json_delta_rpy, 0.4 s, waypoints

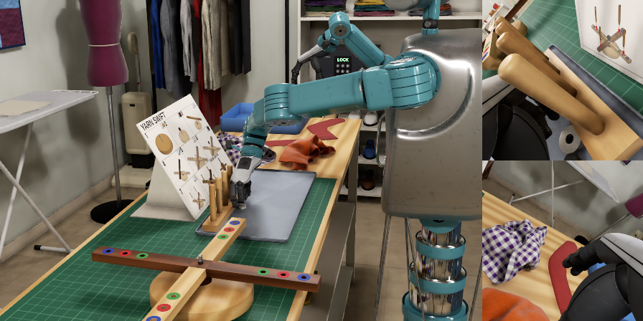R 505 -335 276, 0 0 -100, 98 -20 0, 96, tips 15 -12 123, 21 106 124, 4 106 125. L 521 137 11, -1 0 -100, 15 -99 0, 29, tips 16 -16 107, 16 -77 107, 6 -44 74. Base. Camera -201 1489 624, 45 -84 -30, -89 -46 -3

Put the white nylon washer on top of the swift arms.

{"right": {"position": {"x": -0.2, "y": -0.1, "z": -0.2}}, "left": {"position": {"x": 0.9, "y": -1.8, "z": -8.0}, "grip": 0.22, "thumb": {"thumb_x": 0.0, "thumb_y": -5.0, "thumb_z": -1.0}, "index": {"index_x": 0.0, "index_y": 5.0, "index_z": 0.0}, "middle": {"middle_x": 0.7, "middle_y": 0.0, "middle_z": 0.2}}, "base": {"forward": -0.2, "left": 0.2, "turn_left": 0.0}}
